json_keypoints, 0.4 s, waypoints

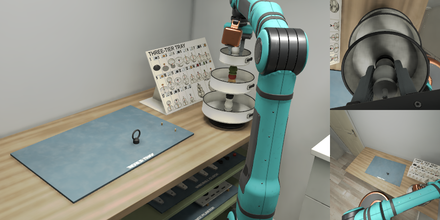R 630 -1 1060, 1 0 -100, -34 -94 0, 32. Camera -835 310 1497, 90 -2 -43, 0 -100 4
{"arm": {"points": [629.3, -0.1, 1179.9, 639.4, 24.1, 1059.9, 621.5, -25.1, 1059.9]}}

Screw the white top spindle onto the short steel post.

{"arm": {"points": [628.7, -0.4, 1178.0, 649.3, 7.9, 1058.1, 610.3, -9.5, 1057.8]}}
